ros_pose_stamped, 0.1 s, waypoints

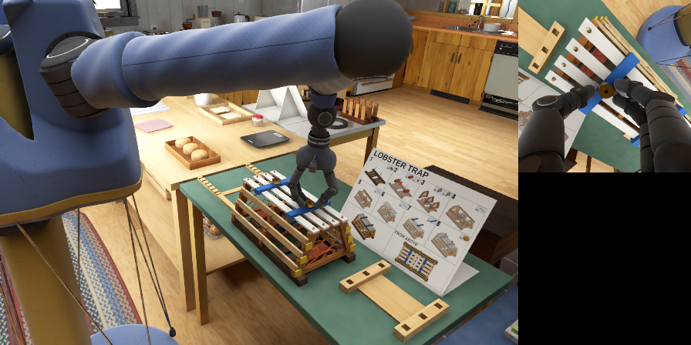R 632 -266 981, -3 2 -100, -75 66 4, 30, tips 0 -27 176, 15 25 178, -15 25 178. Camera 96 -1127 1575, 35 82 -45, 92 -39 1
pose: {position: {x: 0.6317, y: -0.2658, z: 0.9806}, orientation: {x: 0.411, y: -0.911, z: -0.017, w: 0.008}}
gripper: {position: 0.0296}
thumb: {thumb_x: 0.0000, thumb_y: -0.0270, thumb_z: 0.1763}
index: {index_x: 0.0152, index_y: 0.0250, index_z: 0.1777}
middle: {middle_x: -0.0152, middle_y: 0.0254, middle_z: 0.1780}

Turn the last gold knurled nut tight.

pose: {position: {x: 0.6318, y: -0.2659, z: 0.9811}, orientation: {x: 0.520, y: -0.854, z: -0.017, w: 0.007}}
gripper: {position: 0.0299}
thumb: {thumb_x: 0.0000, thumb_y: -0.0265, thumb_z: 0.1764}
index: {index_x: 0.0152, index_y: 0.0249, index_z: 0.1776}
middle: {middle_x: -0.0152, middle_y: 0.0256, middle_z: 0.1781}
